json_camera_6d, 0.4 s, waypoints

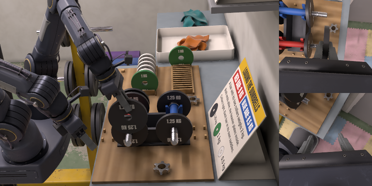R -160 140 1372, 44 64 63, 52 39 -76, 69. L -38 43 1499, 50 77 41, -5 50 -87, 13. Base. Camera 1853, -7 -87 -49
{"right": {"position": [-0.160, 0.140, 1.372], "rotation": [0.733, -0.660, 0.167, 0.523, 0.389, -0.758], "gripper": 0.069}, "left": {"position": [-0.038, 0.043, 1.499], "rotation": [0.867, -0.410, -0.284, -0.051, 0.495, -0.867], "gripper": 0.013}, "base": [0.000, 0.000, 0.000]}

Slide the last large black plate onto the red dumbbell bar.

{"right": {"position": [-0.160, 0.139, 1.372], "rotation": [0.731, -0.660, 0.171, 0.524, 0.384, -0.760], "gripper": 0.069}, "left": {"position": [-0.043, 0.126, 1.513], "rotation": [0.865, -0.411, -0.286, -0.051, 0.496, -0.867], "gripper": 0.007}, "base": [0.000, 0.000, 0.000]}
